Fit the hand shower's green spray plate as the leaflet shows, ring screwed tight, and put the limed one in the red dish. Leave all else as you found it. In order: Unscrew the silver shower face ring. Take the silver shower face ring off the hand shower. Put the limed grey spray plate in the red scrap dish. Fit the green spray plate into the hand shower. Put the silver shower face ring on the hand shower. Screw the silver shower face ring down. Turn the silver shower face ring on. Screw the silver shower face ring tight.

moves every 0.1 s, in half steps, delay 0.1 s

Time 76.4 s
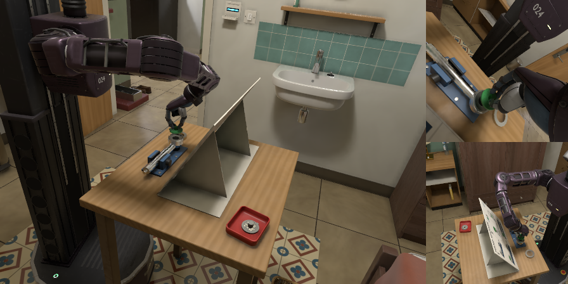C530 R480616472502600502403501522007t512528604i520548605m505547605r492535548l482535544e476544416

Re501504502
hold
hold
hold
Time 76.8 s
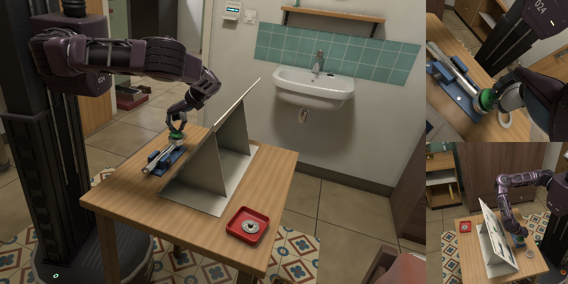C530 R480618472500600500402500521007t512528604i520548605m505547605r492535548l482535544e477545418

Rt501506499i499496499m500495498
hold
R498500501
hold
hold
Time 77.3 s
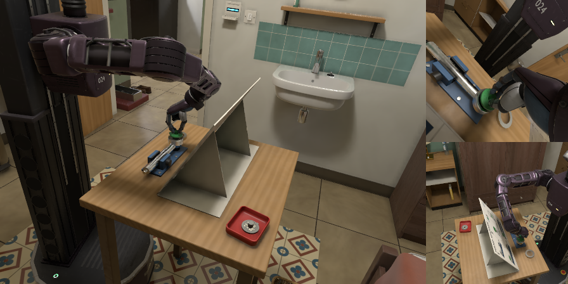C530 R480618472500600500402500521007t512527604i520547605m505546605r492535548l482535544e477545418

R497502503500504500500
R497504503499510502500
R498508501499512502500
R498510499500510500500
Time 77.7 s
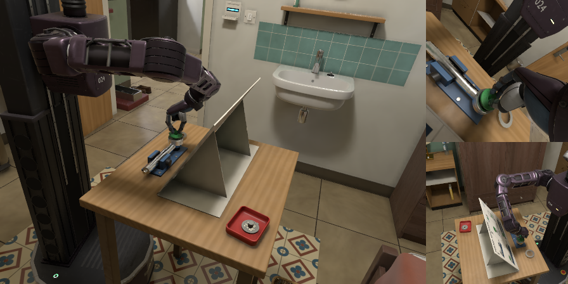C530 R479619472500600500403500524007t513527604i520547605m505546605r492535548l482535544e477546417

R498512501
R497510503
R499506504
R498504501i499499500m500497499
